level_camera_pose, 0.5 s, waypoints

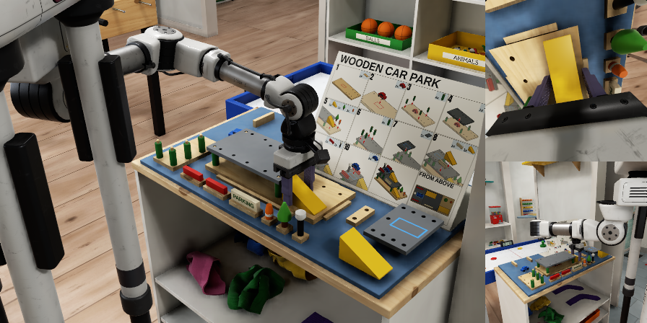R 94 711 1114, 0 100 0, -72 0 -69, 59. Base. Camera 757, -2 49 87, 100 4 0
R524678529500600500428500431059 B500500500

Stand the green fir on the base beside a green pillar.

R524672528500600500428500431062
